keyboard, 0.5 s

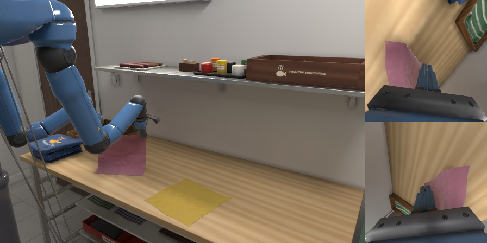R -213 529 1458, 1 88 48, -11 48 -87, 2. L -450 533 1488, 12 88 46, 12 -48 87, 2. Base. Camera 724, -1 30 95, 100 2 0

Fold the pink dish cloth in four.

R> d5 f34 w39 k1 z3 L> d6 f35 w39 k1 x2
